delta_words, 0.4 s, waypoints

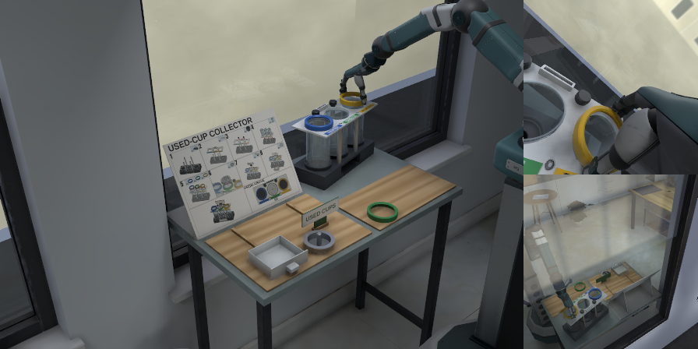R 302 842 2003, 1 100 2, -59 -1 81, 89, tips 15 -5 125, 22 99 126, 4 99 126. Base. Camera 1077, -1 50 87, 100 3 0

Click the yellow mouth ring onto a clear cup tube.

R down 10 close 14t501535501i499478502m501489500 B500500500
